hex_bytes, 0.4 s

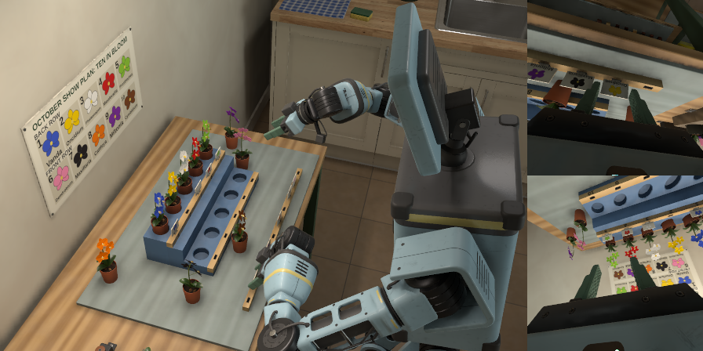R 47 990 1318, -70 66 28, -36 0 -93, 53. L 6 1244 972, -49 86 15, -29 1 -96, 53. Base. Camera 2124, 1 66 75, 100 -2 0

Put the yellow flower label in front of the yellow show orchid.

80080080080080080085A8087FC8238008008009AA800800800
